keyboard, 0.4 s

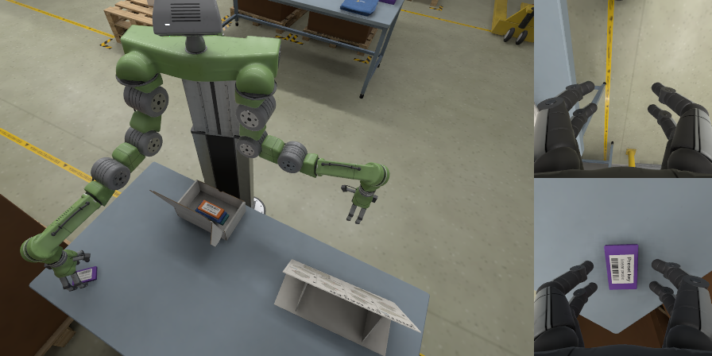R -688 1117 356, 0 100 1, 28 1 -96, 81, tips 19 -49 146, 18 48 146, -18 49 146, -18 -49 146. L 400 1040 603, 0 100 0, 39 0 92, 80, tips 19 48 147, 18 -48 147, -18 -48 147, -18 48 147. Base. Camera 1959, 2 80 59, 100 -2 0

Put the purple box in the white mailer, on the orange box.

R> a1 f24 L> x1
